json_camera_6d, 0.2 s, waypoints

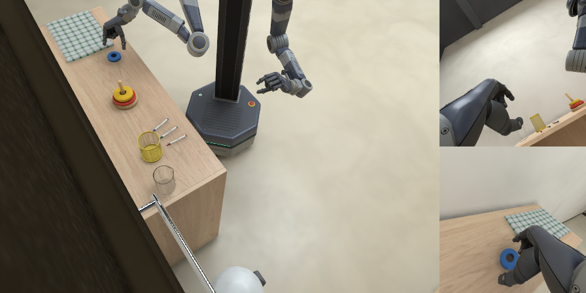R -478 -460 1403, -14 80 58, -97 -24 10, 55, tips 15 -2 125, 15 93 127, 6 43 74, -10 40 66, -22 39 60. L 167 -250 1305, -92 39 -8, 12 48 87, 26, tips 15 -18 124, 15 -75 125, 7 -43 74, -10 -40 66, -22 -39 59. Camera 1914, 5 -53 -85
{"right": {"position": [-0.478, -0.460, 1.403], "rotation": [-0.220, 0.549, -0.806, -0.966, -0.240, 0.100], "gripper": 0.055, "thumb": [0.015, -0.002, 0.125], "index": [0.015, 0.093, 0.127], "middle": [0.006, 0.043, 0.074], "ring": [-0.010, 0.040, 0.066], "little": [-0.022, 0.039, 0.060]}, "left": {"position": [0.167, -0.250, 1.305], "rotation": [-0.378, -0.790, 0.483, 0.122, 0.475, 0.871], "gripper": 0.026, "thumb": [0.015, -0.018, 0.124], "index": [0.015, -0.075, 0.125], "middle": [0.007, -0.043, 0.074], "ring": [-0.010, -0.040, 0.066], "little": [-0.022, -0.039, 0.059]}}

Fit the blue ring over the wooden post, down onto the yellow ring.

{"right": {"position": [-0.489, -0.476, 1.428], "rotation": [-0.275, 0.541, -0.795, -0.947, -0.293, 0.128], "gripper": 0.056, "thumb": [0.015, -0.002, 0.124], "index": [0.015, 0.098, 0.125], "middle": [0.006, 0.043, 0.075], "ring": [-0.010, 0.040, 0.067], "little": [-0.021, 0.038, 0.059]}, "left": {"position": [0.167, -0.249, 1.305], "rotation": [-0.378, -0.790, 0.483, 0.121, 0.475, 0.872], "gripper": 0.026, "thumb": [0.015, -0.018, 0.124], "index": [0.016, -0.075, 0.125], "middle": [0.007, -0.043, 0.074], "ring": [-0.010, -0.040, 0.066], "little": [-0.021, -0.039, 0.059]}}
